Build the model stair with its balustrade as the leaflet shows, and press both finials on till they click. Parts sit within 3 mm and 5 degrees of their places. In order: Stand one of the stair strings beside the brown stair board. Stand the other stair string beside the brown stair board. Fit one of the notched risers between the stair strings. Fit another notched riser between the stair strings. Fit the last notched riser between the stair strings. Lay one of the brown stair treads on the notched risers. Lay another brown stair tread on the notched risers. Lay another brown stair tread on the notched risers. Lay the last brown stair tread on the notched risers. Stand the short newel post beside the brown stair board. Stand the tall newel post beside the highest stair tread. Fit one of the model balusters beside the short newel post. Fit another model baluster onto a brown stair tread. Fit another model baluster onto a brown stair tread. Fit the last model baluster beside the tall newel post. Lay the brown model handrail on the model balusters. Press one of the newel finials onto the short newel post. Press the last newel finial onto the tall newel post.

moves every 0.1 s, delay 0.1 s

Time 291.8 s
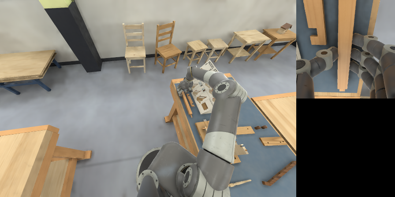C557 R590711405500600500401500487018t500476675i530517678m500517677r470517677e593594318

hold
R500497500
R500493500
R501485498500502500500
R502478497500506500500e504485492
R503469496500509500500
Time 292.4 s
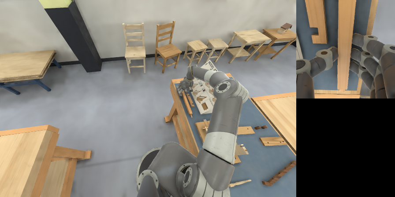C557 R591706404500600500401500489018t500476675i530517678m500517677r470517677e594590316

R505463494500513500500
R507454492500518500500
R507449489499522500500
R509445489499524500500
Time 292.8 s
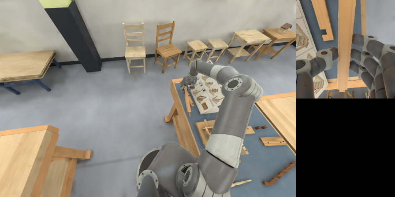C557 R593688402500600501401500512018t500476675i530517678m500517677r470517677e594575310

R509445488499525501500
R509444488499526501500
R509444488499526500500
R509444489499526500500
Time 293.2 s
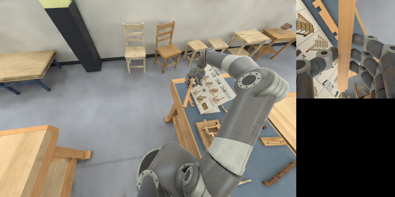C557 R597664397500600501413500549018t500476675i530517678m500517677r470517677e591560301

R509445489499525501500e494478484
R509449489499524501500e495482485
R509453488499523501500
R511459484499523501500
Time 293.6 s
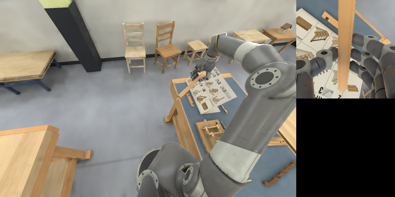C557 R601641392500600501437499578018t500476675i530517678m500517677r470517677e588551294

R516465478499524500500
R523475471499525500500
R527484466499525501500
R530493461499524501500i500483493r500486495
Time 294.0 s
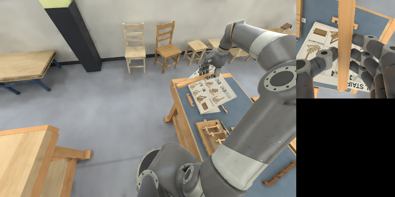C557 R609627381500600501471499596018t500476675i530517678m500517677r470517677e587542283

R532498457499524501500
R534499454499525501500
R534499455499525500500
R533499458499524500500
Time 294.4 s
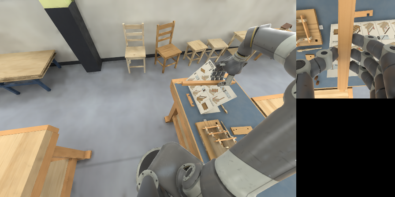C557 R623626362500600501509499600018t500476675i530517678m500517677r470517677e586535271

R531500459500523501500
R532500458500524500500
R534499455499525500500
R534499455499525501500
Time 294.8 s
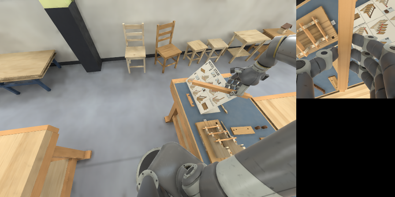C557 R638627343500600501545499589018t500476675i530517678m500517677r470517677e584531262

R535500455499525501500
R535500455500525500500
R534499455500525500500
R532499457500524500500
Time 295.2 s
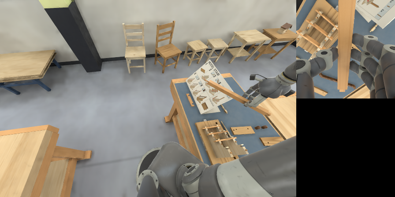C557 R653627323500600501575500566018t500476675i530517678m500517677r470517677e585529256

R531500459499523500500
R532500458499524500500
R533500457500525500500
R534500455500525500500e513503489
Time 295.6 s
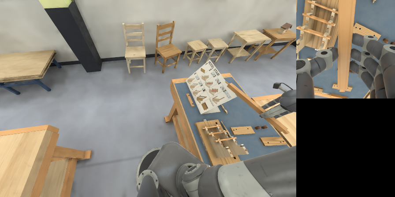C557 R667627304500600500594500533018t500476675i530517678m500517677r470517677e588529253

R535500455500525500500
R534502457500525500500
R530507460500525500500
R526516465500525499500
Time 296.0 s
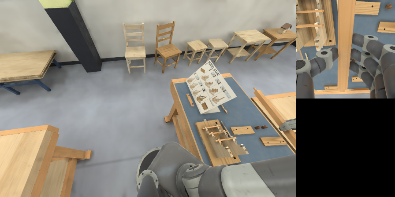C557 R682628284499600500600501495018t500476675i530517678m500517677r470517677e595532250

R522526471500525499500
R516535479500524499500
R511541486500523499500
R509547489500523499500
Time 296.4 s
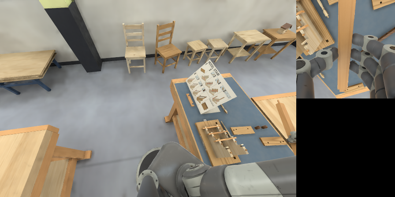C557 R691641273500600500591500458018t500476675i530517678m500517677r470517677e603537250

R508552489500524499500
R508555489501525499500
R508555490501525499500
R508554489500525499500
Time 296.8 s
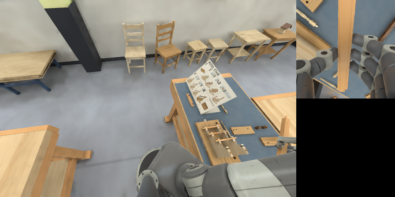C557 R695664267499600500568501427018t500476675i530517678m500517677r470517677e613545254

R508554489500525499500
R508554489500525499500
R508552490500524499500
R506545493500519499500
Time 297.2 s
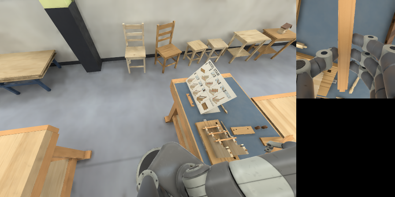C557 R699688262499600500535500406018t500476675i530517678m500517677r470517677e624558258

R504537494500514498500
R503529496501510498500
R502522498501506499500e509513498
R501514500500503499500e506507498
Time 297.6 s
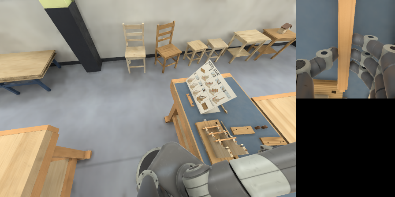C557 R701704260499600500515500401018t500476675i530517678m500517677r470517677e630567259

R500507500
hold
hold
Rt500525490i500482493
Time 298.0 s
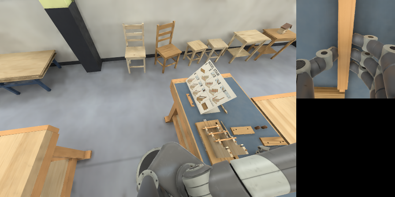C557 R701707260500600500514500401018t500476675i530517678m500517677r470517677e631568259

hold
hold
R500501501
R500503501
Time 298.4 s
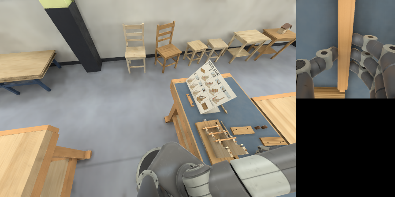C557 R701707260500600500514500401018t500476675i530517678m500517677r470517677e631568259

R500505501
R500506500
R499506500
R499504500
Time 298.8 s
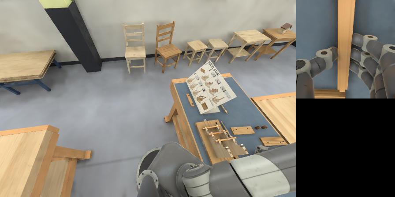C557 R701710260500600500514500401018t500476675i530517678m500517677r470517677e632570259

hold
R500500500
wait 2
Rt500519492i500486494m500489496r500489496
Rt500507498i500495498m500496499r500496499
Rt500499500i500501500m500501500r500501500
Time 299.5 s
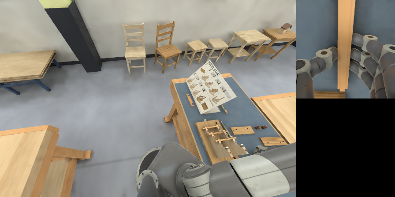C557 R701711260500600500514500401019t500475675i530517678m500517678r470517678e632570259

Rt500498500i500502500m500502500r500502500
Rt500497500i500503500m500503500r500503500
Rt500497500i500504500m500504500r500504500
Rt500493500i500510500m500509500r500509500
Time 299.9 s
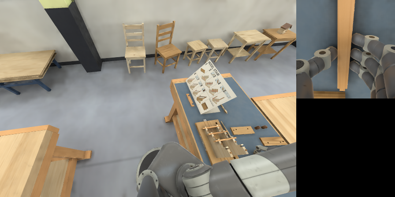C557 R701710260500600500514500401025t500472675i530520678m500520678r470520678e632570259

Rt500495500
Rt500498500m500506500r500506500
Rm500503500r500503500
hold
